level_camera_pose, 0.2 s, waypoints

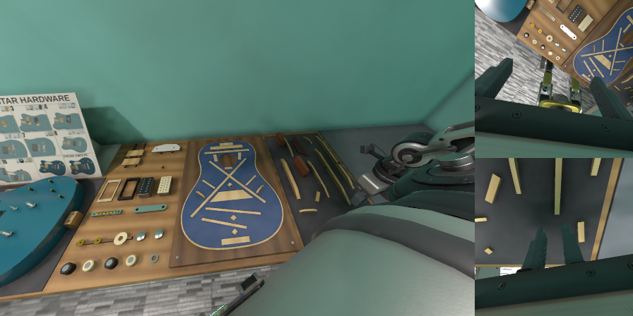R 371 436 241, 0 100 0, 94 0 33, 22. L -351 -4 197, 0 100 0, 86 0 51, 110. Base. Head -31 46. Camera 492, 0 72 69, 100 0 0
R593609310500600500594500533022 L412499299500600500586500551110 B500500500 E500500

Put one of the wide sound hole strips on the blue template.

R603612307501600500596499528022 E500499
